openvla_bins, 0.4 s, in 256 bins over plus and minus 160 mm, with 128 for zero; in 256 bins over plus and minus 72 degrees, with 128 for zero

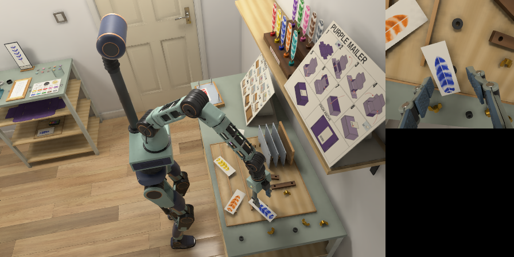R 335 335 1430, 26 70 66, 76 -58 31, 64. Base. Camera 1399, -12 -67 -73

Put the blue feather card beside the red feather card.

137 151 115 128 127 127 119 128 128 128
